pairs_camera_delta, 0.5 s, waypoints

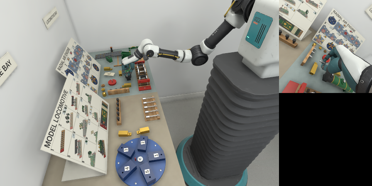R -84 -125 1038, -16 77 62, -98 -5 -19, 1, tips 15 34 124, 16 57 126, 6 45 64, -10 42 57, -22 41 52. Base. Camera 1553, -8 -73 -67

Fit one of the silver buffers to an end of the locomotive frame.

position x=+61 y=-123 z=+94 rotation rx=+2.4 ry=+5.2 rz=-6.5 grip=-1 thumb thumb_x=+1 thumb_y=+6 thumb_z=-2 index index_x=+1 index_y=-7 index_z=-2 middle middle_x=+0 middle_y=+0 middle_z=+0 ring ring_x=+0 ring_y=+0 ring_z=+0 little little_x=+1 little_y=-1 little_z=+1 | base forward=+0 left=+0 turn_left=+0.0
